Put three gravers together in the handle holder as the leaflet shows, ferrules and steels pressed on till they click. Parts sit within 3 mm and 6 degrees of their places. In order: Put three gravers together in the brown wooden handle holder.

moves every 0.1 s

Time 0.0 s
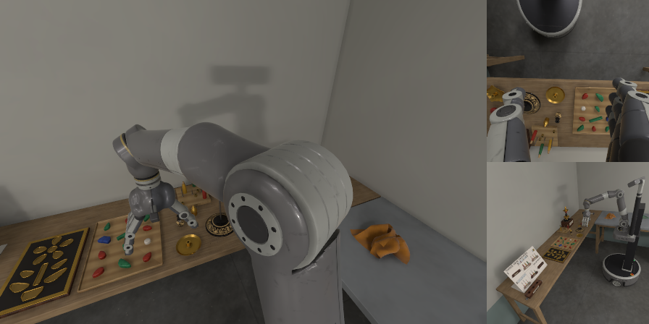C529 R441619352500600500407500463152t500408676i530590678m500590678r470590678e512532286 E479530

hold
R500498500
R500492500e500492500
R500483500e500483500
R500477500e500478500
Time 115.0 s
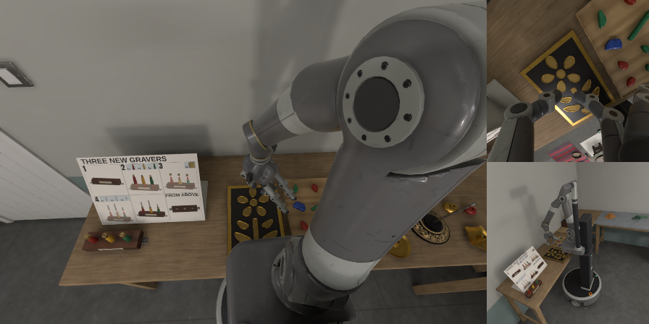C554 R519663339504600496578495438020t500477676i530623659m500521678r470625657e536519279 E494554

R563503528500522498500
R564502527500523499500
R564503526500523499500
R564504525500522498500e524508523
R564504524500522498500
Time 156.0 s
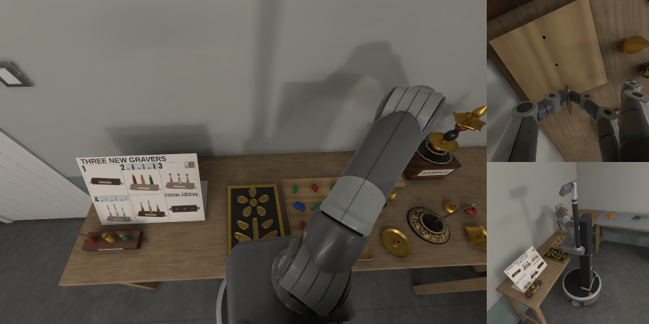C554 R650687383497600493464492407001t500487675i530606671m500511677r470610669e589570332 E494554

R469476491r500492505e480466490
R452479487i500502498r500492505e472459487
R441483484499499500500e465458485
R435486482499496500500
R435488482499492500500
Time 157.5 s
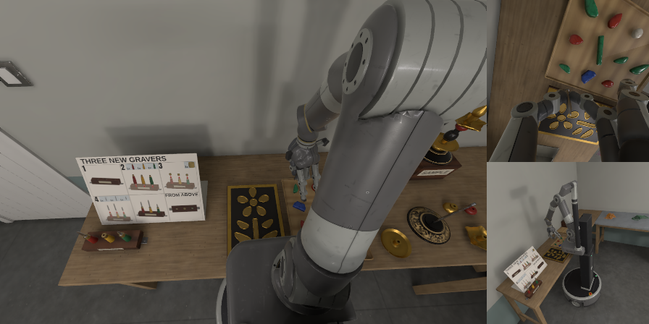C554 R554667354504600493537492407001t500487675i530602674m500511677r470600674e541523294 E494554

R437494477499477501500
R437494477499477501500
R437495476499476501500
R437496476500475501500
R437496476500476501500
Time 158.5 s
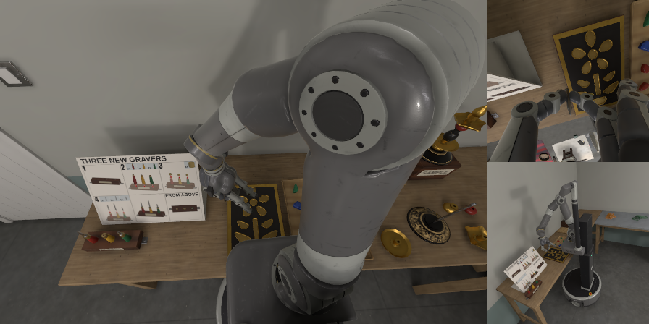C554 R481661327509600499597491479001t500487675i530602674m500511677r470600674e526521281 E494554

R434497481499477501500
R434497481499478502500
R435497481499478502500e476510521
R435496481500478501500e473512522
R434496483500479501500
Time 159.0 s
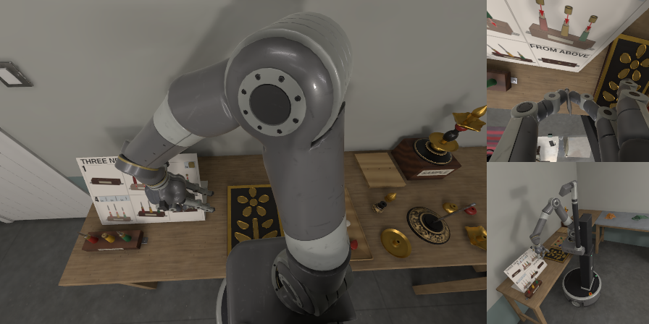C554 R445660316509600502597491521001t500487675i530602674m500511677r470600674e512526291 E494554

R434497483500480501500
R435497483500481501500
R435497484500482501500
R435496484500482501500
R435497484500484501500
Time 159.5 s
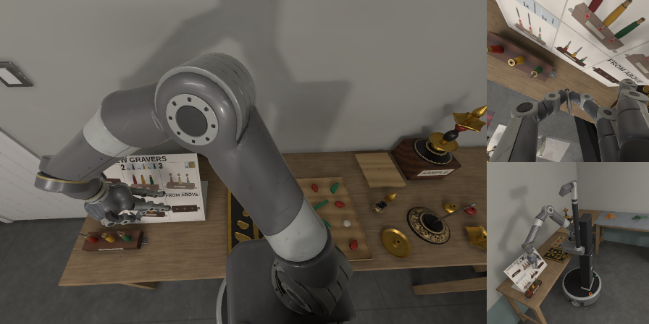C554 R408658307508600504584491554001t500487675i530602674m500511677r470600674e491538298 E494554

R435498484500490501500e458532504
R436501485500495501500
R442510487
R452519488
R470522493
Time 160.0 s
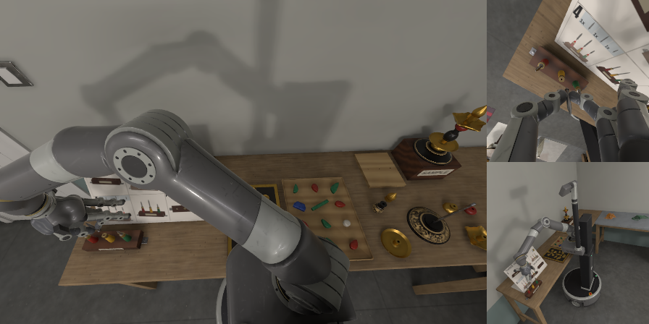C554 R378663299508600504579491560001t500487675i530602674m500511677r470600675e467558297 E494554

R488520498
R498512501
hold
R500500500
hold
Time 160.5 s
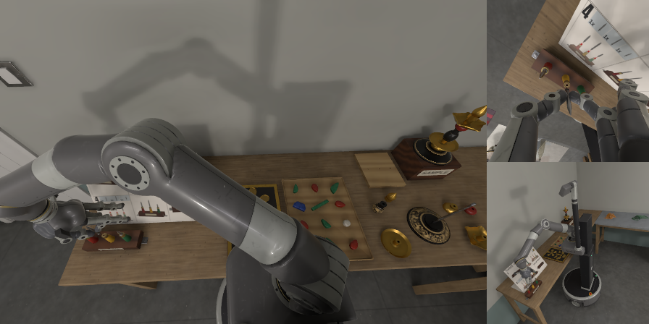C554 R376667299507600505580492560001t500487675i530602674m500511677r470600675e463562296 E494554

hold
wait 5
R502505501
R503510501
R502510501
R500507500
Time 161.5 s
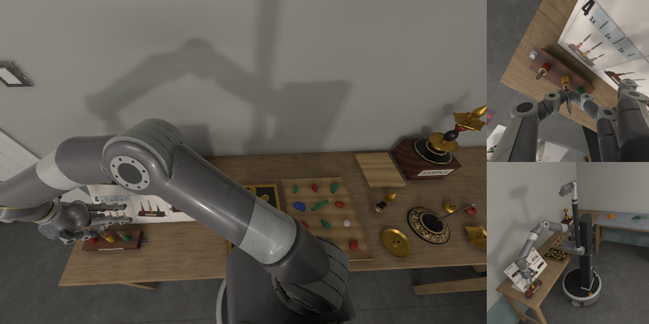C554 R377670299507600505580492560001t500487675i530602674m500511677r470600675e463563297 E494554

R500505500
R501504500
R501502500
hold
hold
R500502500t500518492m500473487
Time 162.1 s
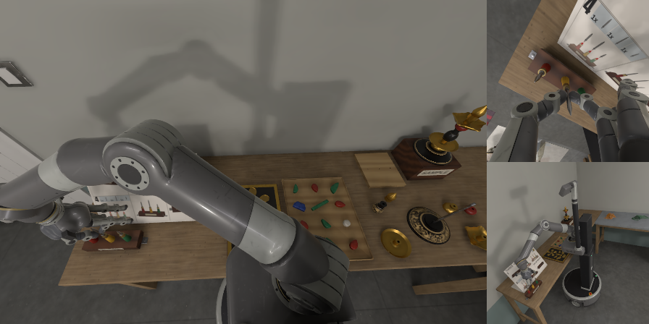C554 R377672299506600505580492560001t500487675i530602674m500511677r470600675e463564297 E494554

R500504500t500519491m500472485
R500506500m500471485
R500507500
R500508500
R501509500
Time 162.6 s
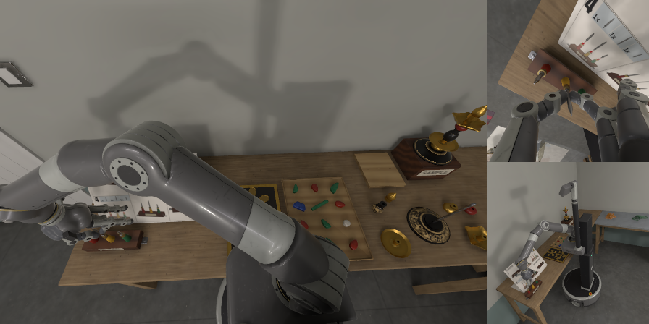C554 R376674299506600505580492560000t500488675i530602674m500511677r470600675e462564297 E494554

R501510500
R501510500
hold
hold
R499500500500500500500
